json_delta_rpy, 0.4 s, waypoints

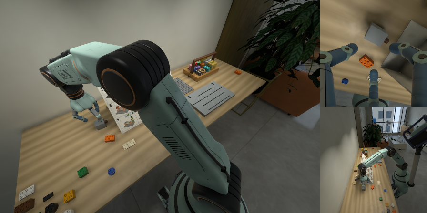R 510 231 1063, 0 -2 -100, -12 -99 2, 64, tips 0 -40 147, 35 20 147, -34 20 147. Base. Head -36 49. Camera 36 163 1529, 53 -39 -75, -59 -80 0

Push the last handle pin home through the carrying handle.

{"arm": {"position": {"x": 17.8, "y": -0.1, "z": -48.5}, "rotation": {"roll": 0.6, "pitch": -0.2, "yaw": 0.0}, "thumb": {"thumb_x": 0.0, "thumb_y": 0.2, "thumb_z": 0.0}, "index": {"index_x": -0.2, "index_y": -0.2, "index_z": 0.0}, "middle": {"middle_x": 0.2, "middle_y": -0.2, "middle_z": 0.0}}, "base": {"forward": -0.1, "left": 0.0, "turn_left": 0.0}, "head": {"pan": 0.1, "tilt": 0.0}}
